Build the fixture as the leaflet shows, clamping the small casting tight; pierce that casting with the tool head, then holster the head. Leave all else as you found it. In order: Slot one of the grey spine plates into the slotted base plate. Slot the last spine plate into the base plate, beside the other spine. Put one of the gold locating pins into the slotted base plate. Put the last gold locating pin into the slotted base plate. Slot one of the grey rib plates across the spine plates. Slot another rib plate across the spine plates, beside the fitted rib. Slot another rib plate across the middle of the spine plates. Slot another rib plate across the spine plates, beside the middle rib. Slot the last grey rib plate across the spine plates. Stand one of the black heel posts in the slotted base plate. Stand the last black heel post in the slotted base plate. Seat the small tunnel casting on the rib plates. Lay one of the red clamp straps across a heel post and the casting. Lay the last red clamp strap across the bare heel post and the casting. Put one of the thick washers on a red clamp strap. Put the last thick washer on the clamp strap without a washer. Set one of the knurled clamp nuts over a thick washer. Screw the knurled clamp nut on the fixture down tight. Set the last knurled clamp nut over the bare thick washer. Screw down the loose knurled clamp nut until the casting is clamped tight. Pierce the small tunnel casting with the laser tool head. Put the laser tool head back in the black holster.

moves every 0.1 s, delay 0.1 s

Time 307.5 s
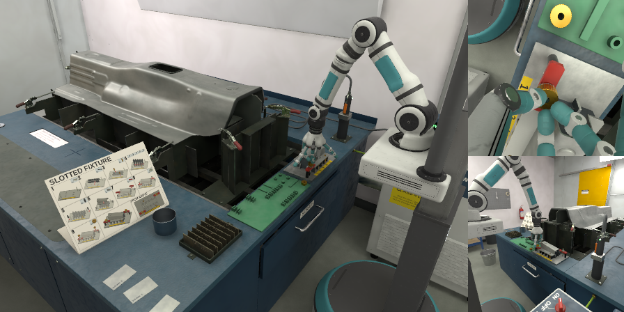C529 R592719629499600500447500585010t500487647i612464630m508511647r493510646l387463629e623564597

R501499499500449499500
R501499500500449499500
R501500500500449500500
R501499500501449500500
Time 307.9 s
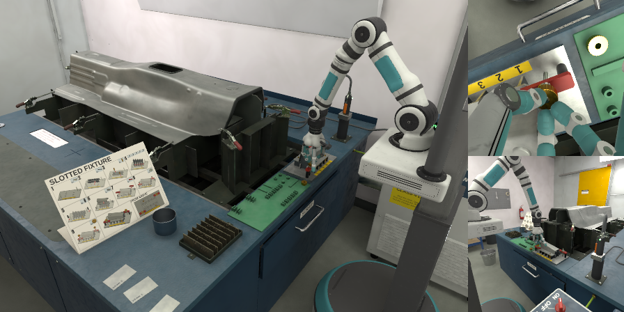C529 R592719629500600500406500534010t500487647i612464630m508511647r493510646l387463629e623564597

R501499500501449500500
R501499499500449500500
R501500500500449500500
R501500500500448500500
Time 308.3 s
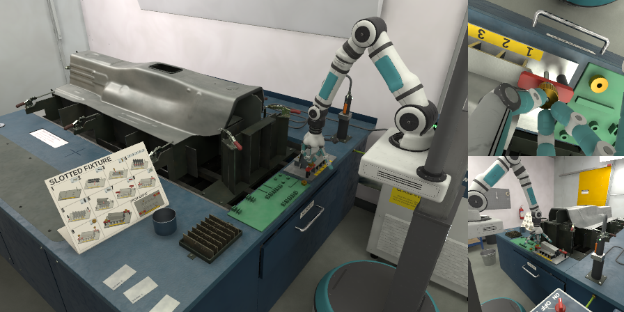C529 R592719629500600500409500459010t500487647i612464630m508511647r493510646l387463629e623564597

R501499500501448500500
R501499500501449500500
R501499499500449500500
R501499500500449500500
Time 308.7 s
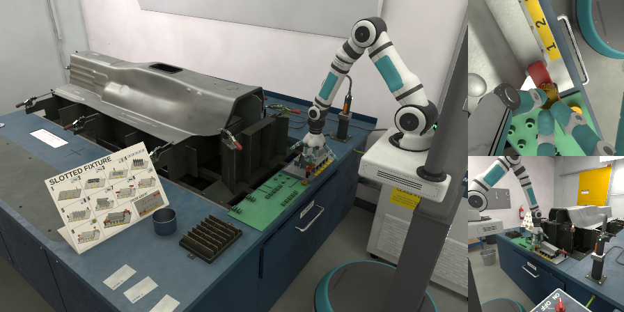C529 R592719629499600500472500404010t500487647i612464630m508511647r493510646l387463629e623564597

R501499500501449500500
R501499500501449500500
R501502500500462500500
R501506500500483500500
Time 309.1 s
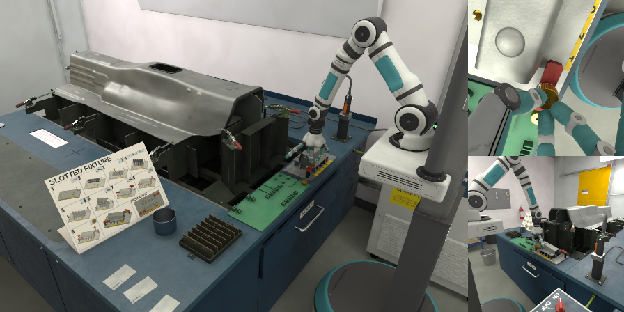C529 R592719629499600501545501411010t500487647i612464630m508511647r493510646l387463629e623564597

R501506500500510500500
R501504500500534500500
R501504500500548500500t500501500r500500501
R501504500500552501500
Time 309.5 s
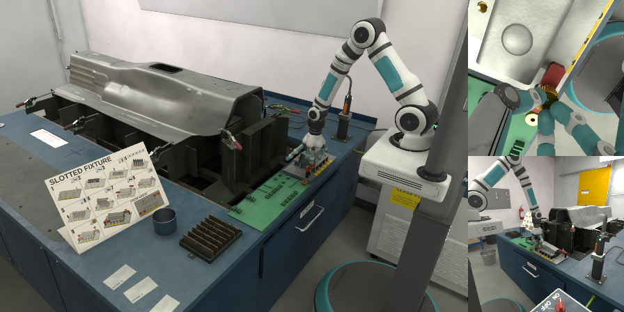C529 R592720629500600500531500405009t500487647i612464630m508509646r493510646l387463629e622565598

R501504500500553501500t500503498i501500499m499500500r500499500l501500501
R501504500500553500500t500506496i498500501m497498498r501497498l504501504
R501504500500552500500i495501504l506502505
R501503500500552500500t500507496i494502505m497497498r502497498l506502505
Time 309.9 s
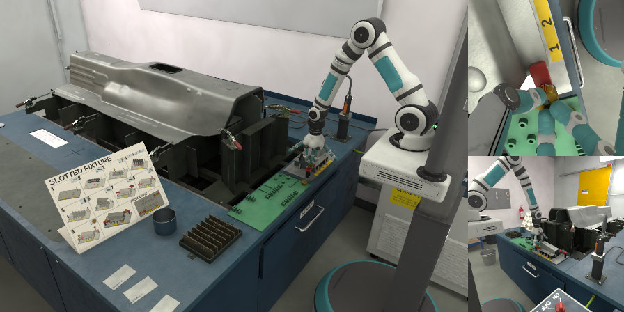C529 R592720629499600500457500410008t500486647i610464632m508509645r494509645l388463630e622565598

R502502499499553500500t500509495i496502503m496496497r503496497l506502505
R501502498499553500500t500512494i497501502m494494496r505494496l506502505
R501502498500553501500i499500501l506502505
R500501498500552501500l506502504
